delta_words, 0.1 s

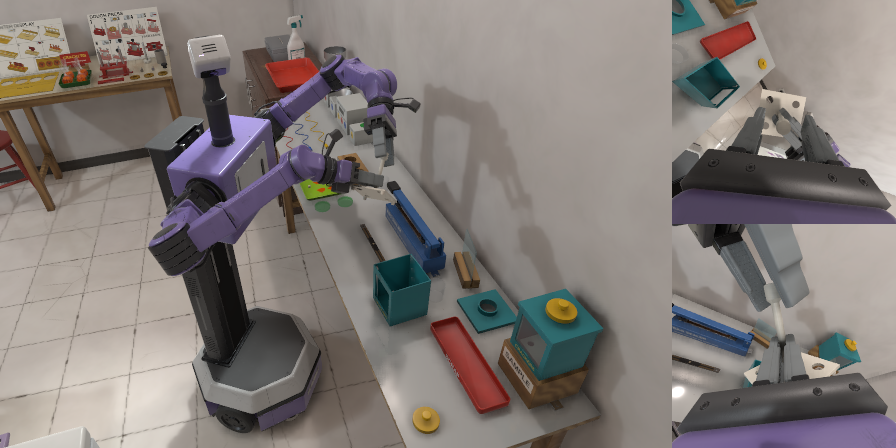R 77 695 1036, 89 40 22, 43 -58 -70, 9. L 99 653 1082, 2 56 -83, -38 -76 -52, 52. Base. Camera 1113, -2 62 78, 100 4 0

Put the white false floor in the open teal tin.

R right 0 close 9 L left 1 near 1 close 40 B500500500
